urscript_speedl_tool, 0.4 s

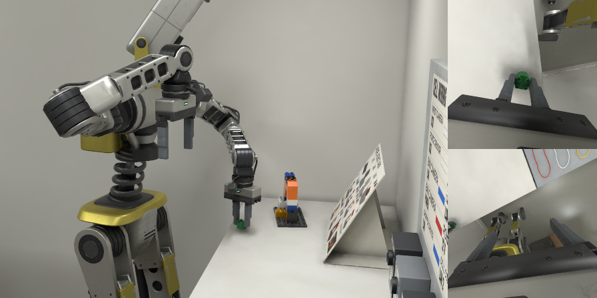R -106 317 1458, 0 100 0, -41 0 -91, 110. L 65 657 1940, 0 100 1, -80 -1 60, 30. Base. Camera 687, 0 21 98, 100 -1 0

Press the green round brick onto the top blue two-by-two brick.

speedl(in_tool([0.000, 0.000, 0.000, 0.00, 0.00, 0.00]), a=5) # right
rq_move(0) # right
speedl(in_tool([-0.142, -0.014, -0.161, 0.01, 0.00, -0.37]), a=5) # left
rq_move(210) # left
set_base([0.000, 0.000, 0.000])
